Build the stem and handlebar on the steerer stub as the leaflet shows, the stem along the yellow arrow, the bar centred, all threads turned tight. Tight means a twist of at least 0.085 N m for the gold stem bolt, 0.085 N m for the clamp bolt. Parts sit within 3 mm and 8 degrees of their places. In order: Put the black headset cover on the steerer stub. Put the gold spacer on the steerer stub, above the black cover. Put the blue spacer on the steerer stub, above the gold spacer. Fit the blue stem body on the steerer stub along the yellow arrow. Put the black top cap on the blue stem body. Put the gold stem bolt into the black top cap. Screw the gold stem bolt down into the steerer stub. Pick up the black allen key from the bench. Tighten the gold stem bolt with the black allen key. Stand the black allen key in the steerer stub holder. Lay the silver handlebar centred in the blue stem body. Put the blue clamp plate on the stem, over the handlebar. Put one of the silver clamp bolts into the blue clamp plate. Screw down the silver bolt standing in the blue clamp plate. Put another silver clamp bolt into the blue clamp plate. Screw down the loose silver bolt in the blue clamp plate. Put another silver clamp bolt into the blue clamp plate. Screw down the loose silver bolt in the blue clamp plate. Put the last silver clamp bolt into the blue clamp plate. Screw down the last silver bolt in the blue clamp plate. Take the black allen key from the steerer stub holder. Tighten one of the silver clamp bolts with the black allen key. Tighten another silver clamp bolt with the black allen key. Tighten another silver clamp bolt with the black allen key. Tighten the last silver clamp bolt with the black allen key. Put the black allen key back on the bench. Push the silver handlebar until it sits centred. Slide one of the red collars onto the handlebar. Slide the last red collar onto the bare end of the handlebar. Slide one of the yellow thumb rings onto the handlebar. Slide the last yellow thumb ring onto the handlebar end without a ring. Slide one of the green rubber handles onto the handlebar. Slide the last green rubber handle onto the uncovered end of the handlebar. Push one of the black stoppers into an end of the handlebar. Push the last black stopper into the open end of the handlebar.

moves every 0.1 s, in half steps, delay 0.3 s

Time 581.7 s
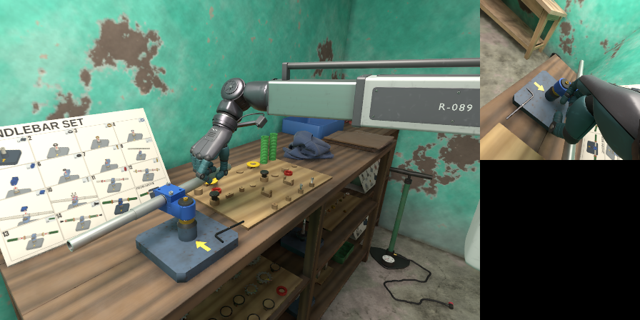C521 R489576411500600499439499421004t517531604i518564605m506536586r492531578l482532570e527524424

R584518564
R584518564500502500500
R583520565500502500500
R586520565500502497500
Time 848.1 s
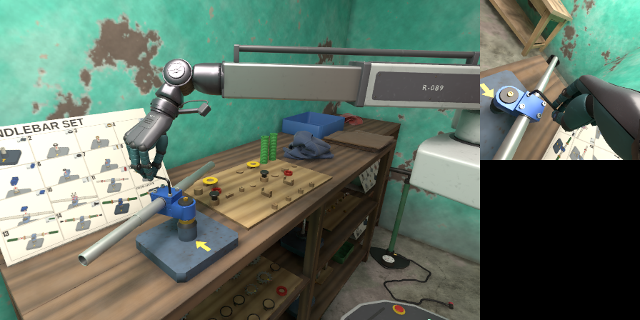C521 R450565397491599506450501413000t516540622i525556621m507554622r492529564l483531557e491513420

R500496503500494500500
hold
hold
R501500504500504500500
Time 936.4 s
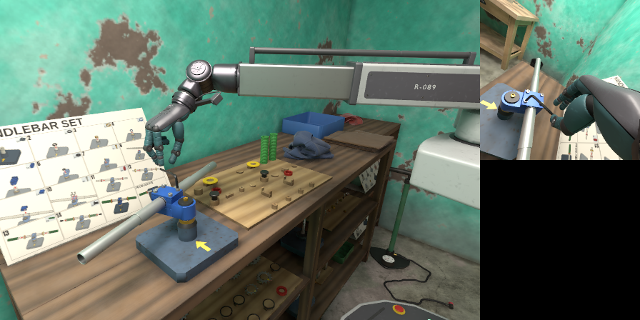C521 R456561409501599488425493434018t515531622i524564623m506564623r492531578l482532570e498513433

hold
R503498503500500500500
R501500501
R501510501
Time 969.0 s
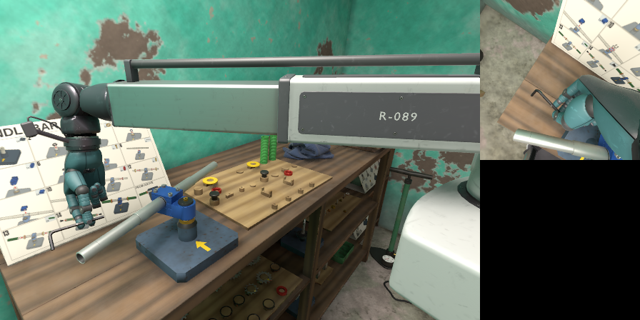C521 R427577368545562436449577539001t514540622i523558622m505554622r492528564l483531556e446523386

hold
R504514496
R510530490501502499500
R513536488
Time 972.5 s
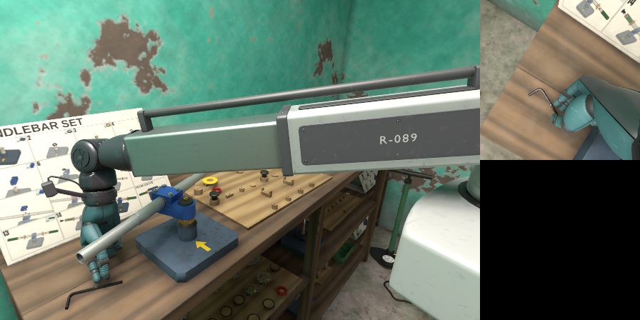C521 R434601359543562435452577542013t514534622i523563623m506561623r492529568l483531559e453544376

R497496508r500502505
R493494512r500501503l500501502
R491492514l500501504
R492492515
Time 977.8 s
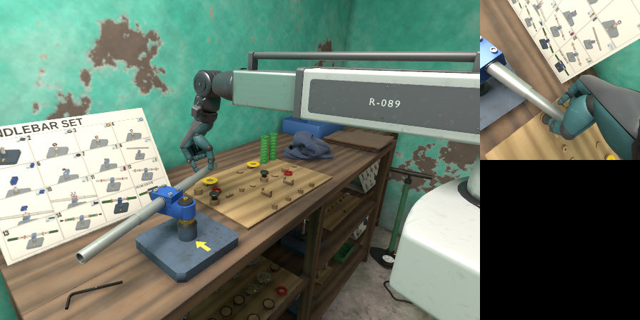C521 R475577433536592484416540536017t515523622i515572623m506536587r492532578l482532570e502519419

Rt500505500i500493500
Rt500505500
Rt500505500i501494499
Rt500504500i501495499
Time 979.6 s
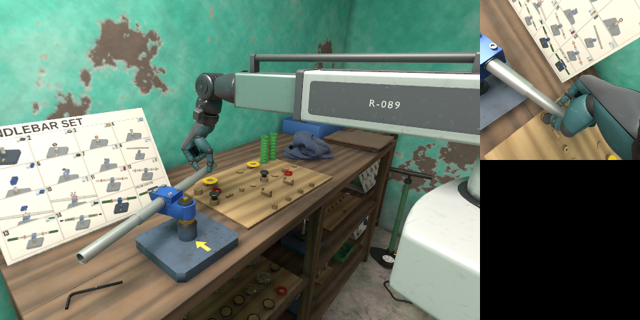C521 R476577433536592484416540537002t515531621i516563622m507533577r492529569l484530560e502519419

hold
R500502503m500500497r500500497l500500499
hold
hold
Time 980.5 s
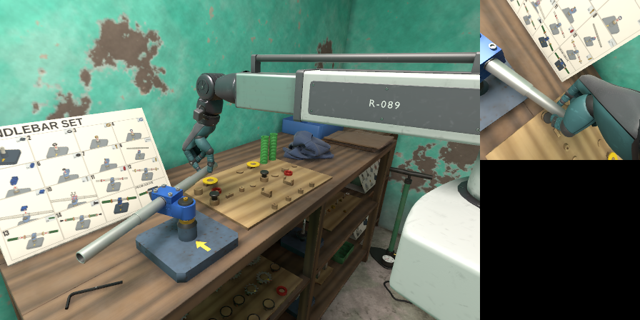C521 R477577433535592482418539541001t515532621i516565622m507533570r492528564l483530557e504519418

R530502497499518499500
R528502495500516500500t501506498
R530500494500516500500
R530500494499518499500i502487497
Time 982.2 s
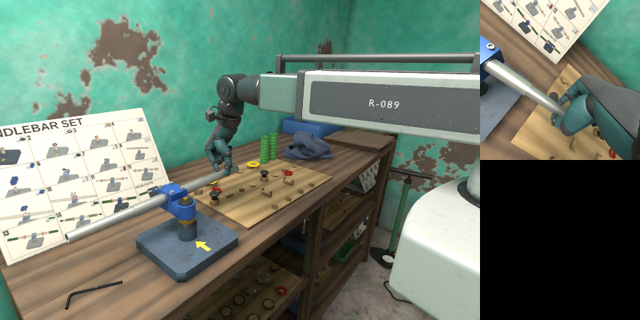C521 R490577429529592473433540563000t515534621i516566623m507533570r492528564l483530556e516519412

R507500499
hold
hold
hold
Rt500503499i501494499r500500499
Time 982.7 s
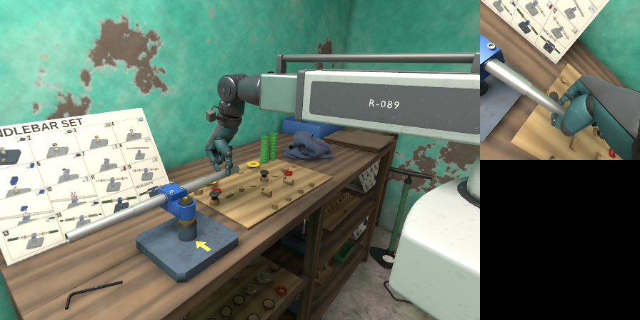C521 R490577429528592473433539563000t516534621i516566623m507533570r492528564l483530556e517519412

Rt500501500i500501500r500499500
Rt500499500r499500500
Rr500501500
Rt500498500i500499500r500501500
Rt500498500i500499500r500500499
Rt500494500i500503500m500500501r500499500l500500501
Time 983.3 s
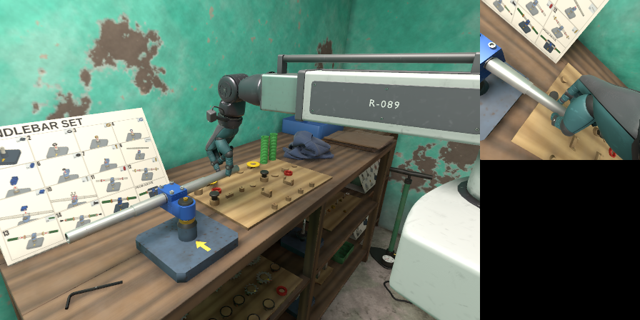C521 R491577429529592473434540563002t516534621i516569623m507533570r492528565l483530557e517519411

Rt500491501i500504500m500502505r500501504l500500502
Ri499504500m500501510r500501506l500501508
Rt500495501i499502500m500500510l500500506
Ri499500500m500502509l500501509
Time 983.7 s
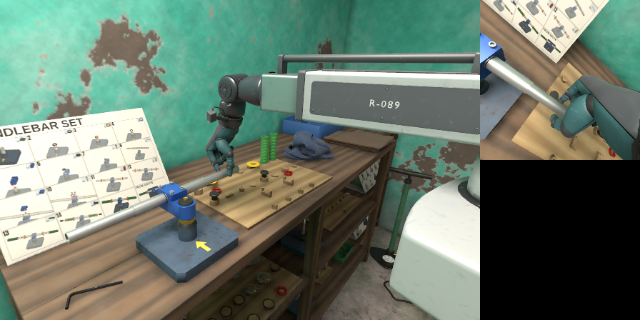C521 R491577428529592473433540563010t515528621i516572623m507533571r492528566l482530557e517519411

Rt500498501i500499500r500501503l500501505
R500500503500502500500t500499500m499503505r500501503l500502505
Rr499501503l500502504
R501500501m500501503r499501503l500501502
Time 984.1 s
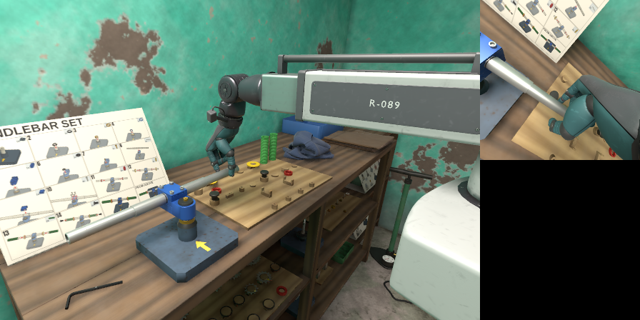C521 R491577428529592473433540563016t515523622i515574623m507535583r492530572l482531566e517519411

Rm500500502r499501503l500500502
hold
Rr500500501
Rl501500501
hold
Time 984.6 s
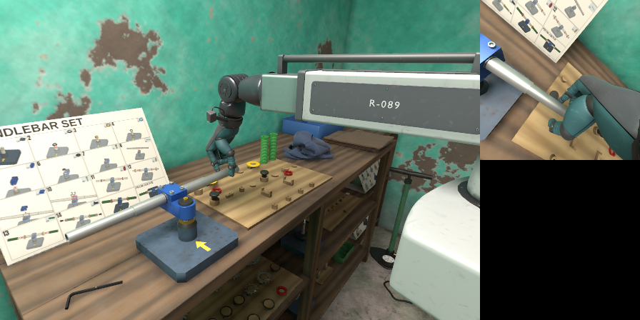C521 R491577428529592472434540564017t515523622i515573623m506536587r491531578l482532570e517519411

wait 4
R497490506
R493474510
R490462512
R488458514
R491468511
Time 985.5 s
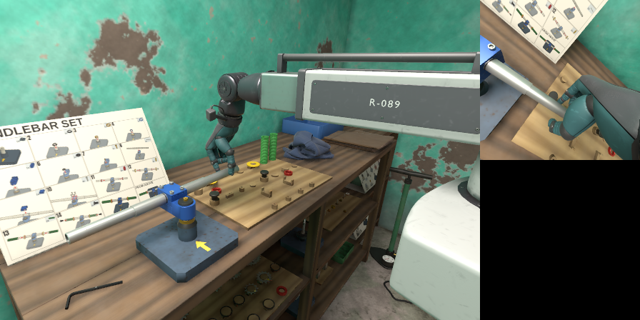C521 R490575429529592473434540564017t515523622i515573623m506536587r491531578l482532570e516517412

R497486508
hold
R501500501
hold
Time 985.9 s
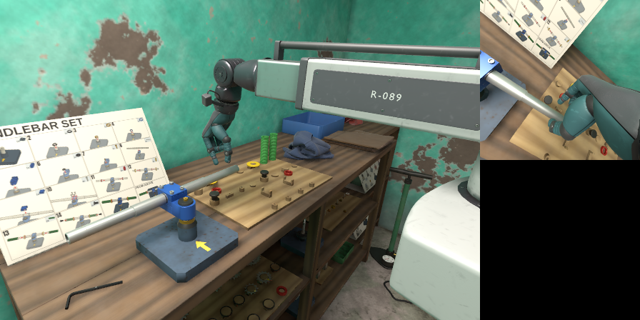C521 R488568431529592473434540564017t515523622i515573623m506536587r491531578l482532570e514511414

hold
R512496513500510500500i500499500
R525490523503520500500t500497500i500502500
R533488529504528499500t500496500i500503500
R537486534504534499500
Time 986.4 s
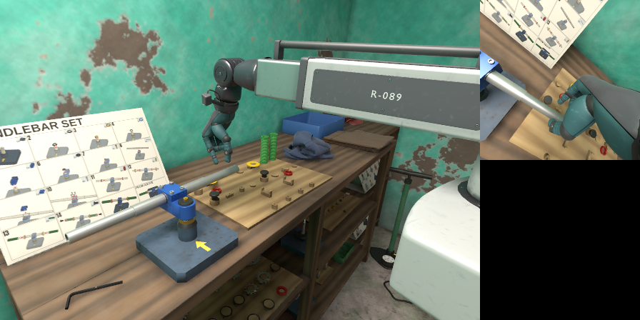C521 R489568432528592472436540566017t515523622i515573623m506536587r491531578l482532570e515511414

R538488535506536500500
R540490534508536500500
R539492532508538500500
R534494531508538500500
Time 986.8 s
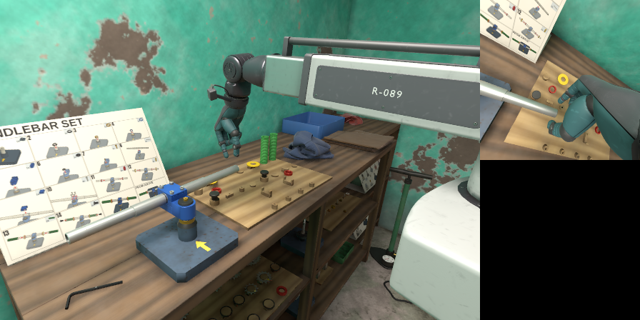C521 R496565439521593469454537581022t515519622i515576623m506536587r491531578l482532570e520509417

R533494529508536500500
R532496528508536500500
R533498527508536500500
R532498525508536500500
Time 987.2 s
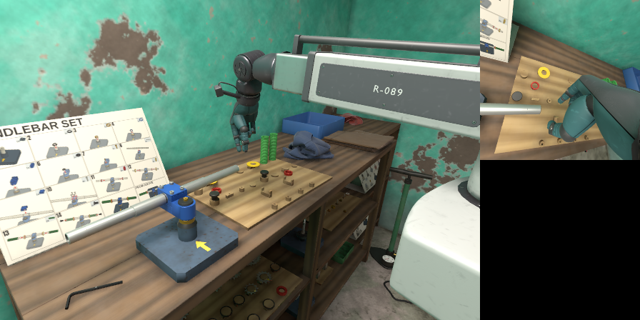C521 R504564445511595470479531593022t515519622i515576623m506536587r491531578l482532570e525508417

R530500526510536502500
R530500526511536503500
R530500524513534505500
R530500524513534505500
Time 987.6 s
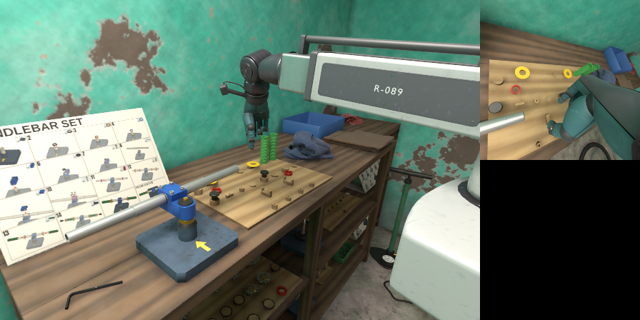C521 R510563451503597475506525597022t515519622i515576623m506536587r491531578l482532570e529508418

R530500524513534505500
R530500524514534506500
R530500524517534506500
R530500526517534506500
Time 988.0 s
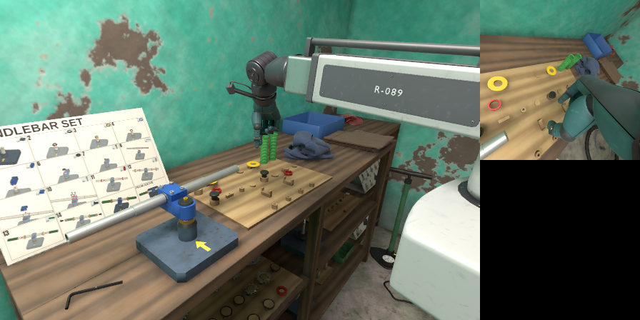C521 R517563456493599485531517594022t515519622i515576623m506536587r491531578l482532570e532510418

R530500526515532508500
R530502524517532509500
R530502524520532509500
R530502524520530509500
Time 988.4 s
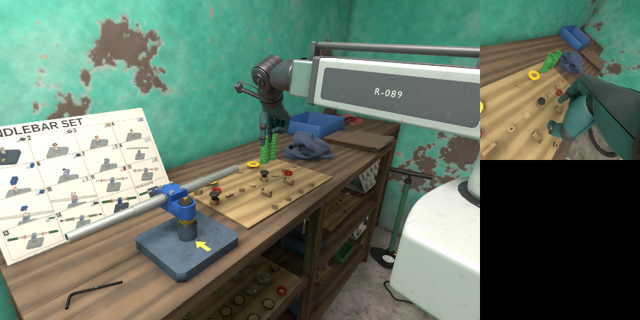C521 R523563462486599499553508584022t515519622i515576623m506536587r491531578l482532570e535512418

R532504525521530511500
R532508525521530511500
R533514527521528511500
R533520527521528511500
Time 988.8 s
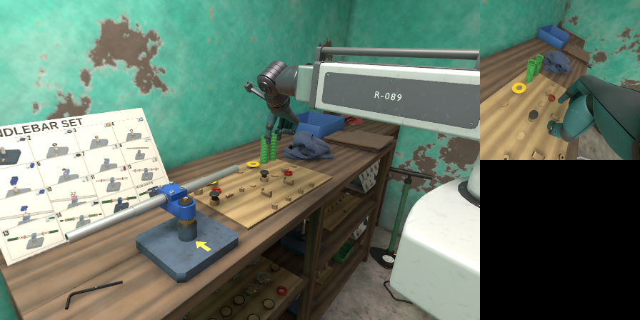C521 R530564467480596518571501570022t515519622i515576623m506536587r491531578l482532570e539515417

R534530528521530511500
R536542530522528512500
R537564531522526512500
R540584531519524512500
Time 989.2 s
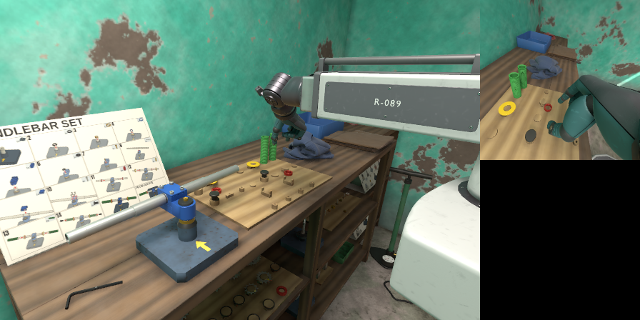C521 R537568474479590538585498552022t515519622i515576623m506536587r491531578l482532570e542522418

R539596532517520509500
R536596532514516509500
R520578530510510507500
R506556527506506503500
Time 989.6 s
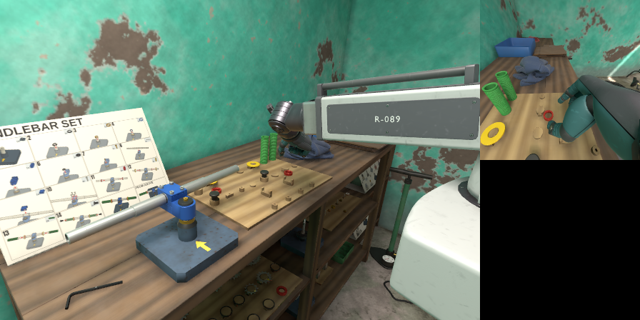C521 R546585481479581555593499536022t515519622i515576623m506536587r491531578l482532570e545540421

R501530516
R500508506
hold
hold
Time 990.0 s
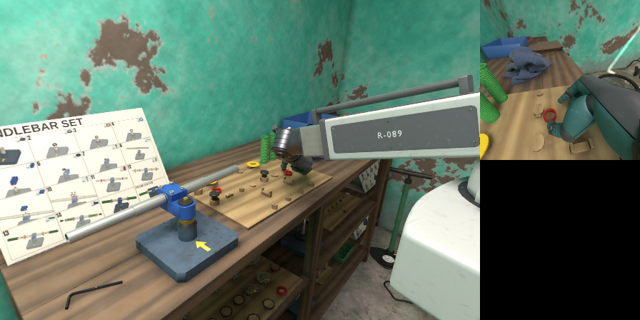C521 R549597486480577561595500531022t515519622i515576623m506536587r491531578l482532570e546552425

hold
hold
hold
R499502501
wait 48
R498512510
R495522518
R494526522
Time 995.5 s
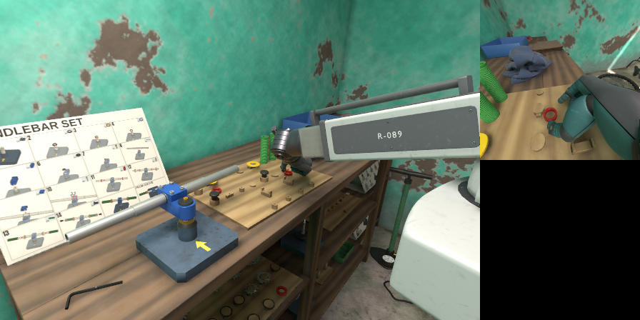C521 R548597486480577560595500531022t515519622i515576623m506536587r491531578l482532570e546552425

R494522520
R495512513
R498504504
hold
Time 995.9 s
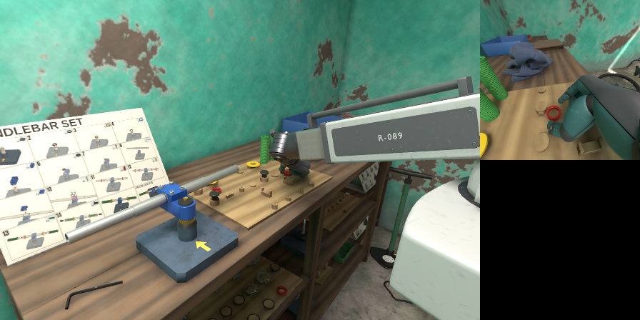C521 R547602490480577560595500531022t515519622i515576623m506536587r491531578l482532570e544556429

Rt499503500i500489499
Rt498505500i500488499
hold
hold
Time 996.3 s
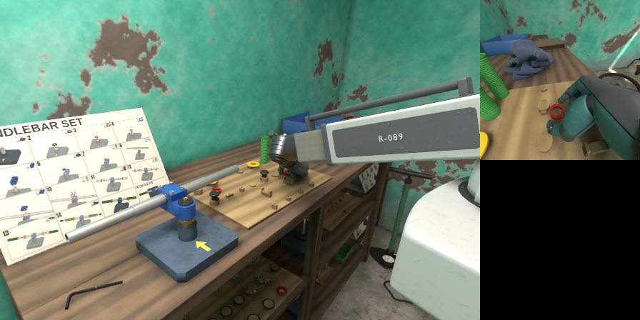C521 R547603490480577560595500531022t517519622i515576623m506536587r491531578l482532570e544557430

Rt498502500i500501500
Rt499506499i501496500m500499497r500499497l501500499
Rt499509498i501493499m500498496r500499496l502499496
Rm500498496r500499496
Rt499510498i501491498m500498496r500499496l502499496
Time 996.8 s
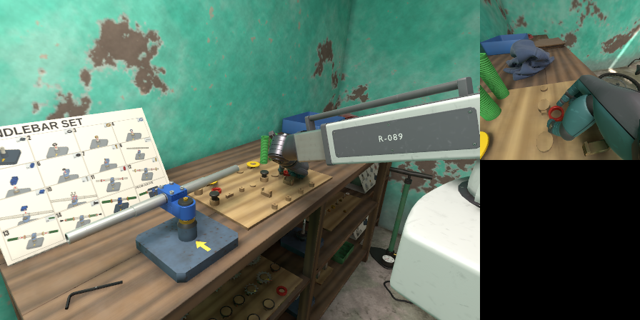C521 R547603490480577560595501531015t517521622i515566623m506536587r491531578l482532570e544557430

Rm500498496r500499496l501499496
Rm500499496r500499496l501499496
Rm501499496r500499496l501500496
Rm501499496r500499496l501500497
R500492503m500499496r500499496l501500497
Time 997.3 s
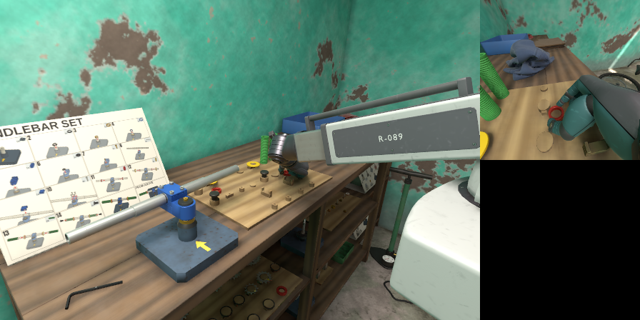C521 R547603491480577560595500531012t517522622i515565622m506533581r491530573l483530564e544557430

R500472503m500499496r500499496
R496458496494504503500t500507499i501495499m500499496r500500496l500501499
R488458481488510508500t500505499i500497499m500501498r500501498l500501501
R480466472483514514500m500501501l500501503
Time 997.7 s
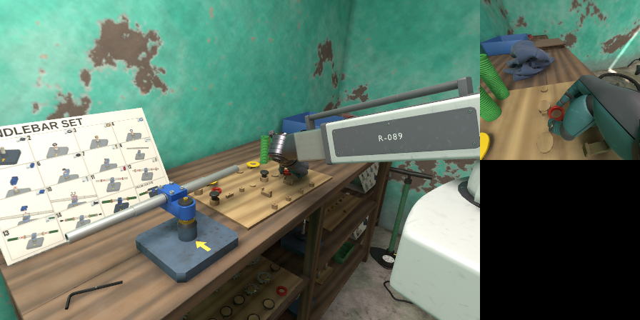C521 R547600491480577560595500531011t516522622i515565622m507532575r492528568l484530559e544554430

R477478467477516516500t501505499i500495499m500501503r500501501l500501504
R476484465475516518500t501506499i501494499
R476484465474516519500t501507499i501493499m500500501r500500499
R476484465471514519500t501508499i501492499m500500499r500500497l501500500
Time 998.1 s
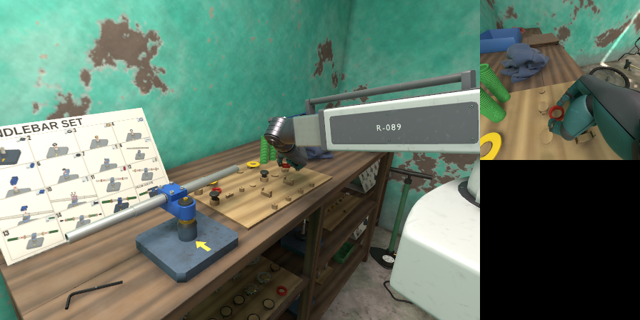C521 R543593485478582552597512521012t515523622i515566622m507533575r492529568l483531560e541543430

R476486465471512519500t501508498i501491499m500500497r500500496l501500499
R476486465471510522500t501509498i501490498m500500496l501500498
R477486464471510522500m500500496r500500496l501500498
R477486464471508522500r500500496
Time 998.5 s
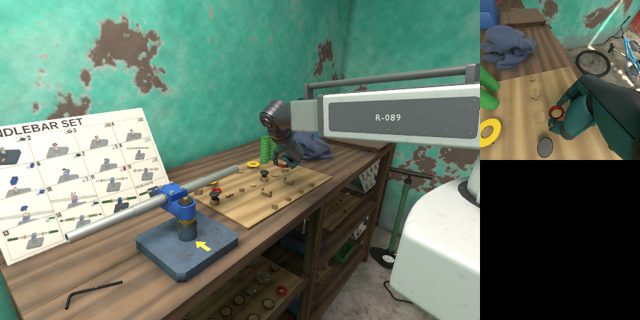C521 R537589476471588539596529506011t516523622i515566623m507533575r492529568l483531560e539534431

R479486465472506523500
R479486465472506523500
R479488465471504524500
R479488465471502524500
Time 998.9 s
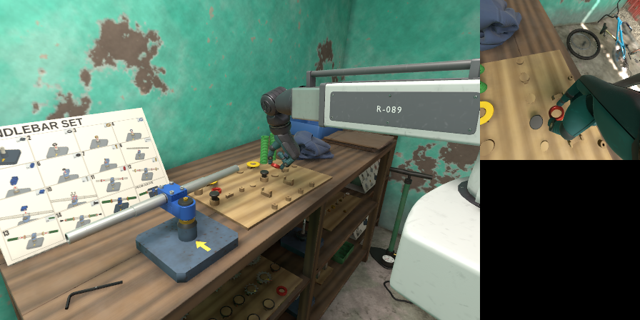C521 R531586467458588523589544492011t516523622i515565622m507533571r492529565l483531557e540527433

R480488467474502525500
R478488468474500525500
R480488467474498527500
R480490467474498527500
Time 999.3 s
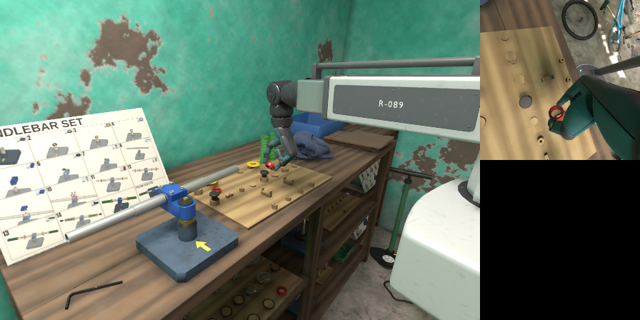C521 R526583458444582507580557480011t516523622i515565622m507533571r492529565l483531557e544523436

R480490467475498529500
R480490467475496529500
R480490467476494528500
R480492467478494529500
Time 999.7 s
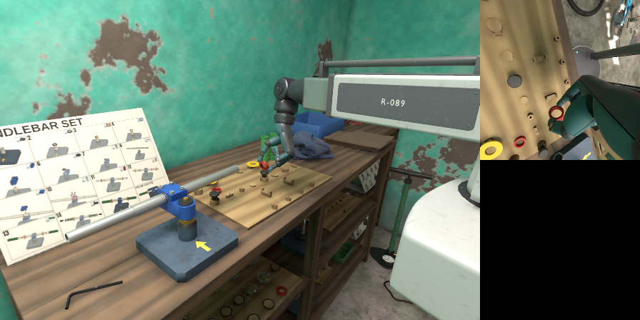C521 R520579450428569492568567469011t516523622i515565622m507533571r492529565l483531557e549523437

R479492465479494530500
R477492467484494526500
R474496467487496518500
R480498475493498510500
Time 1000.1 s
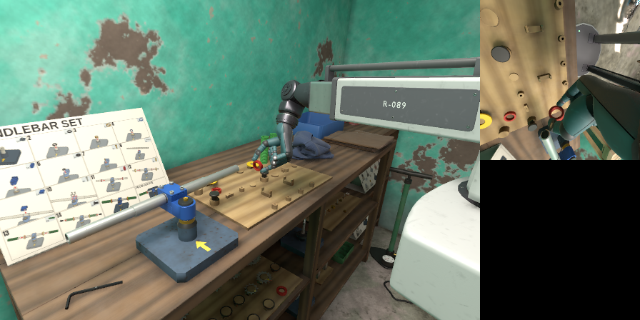C521 R515576442416550479554574460011t516523622i515565622m507533571r492529565l483531557e553526438

R490500490t502508498i501493499
R499500499499498501500t502507498i501494499
Rt501504499i500496499m500500502r499500500l501500502
Ri500495499m500500504r499500502l500500504
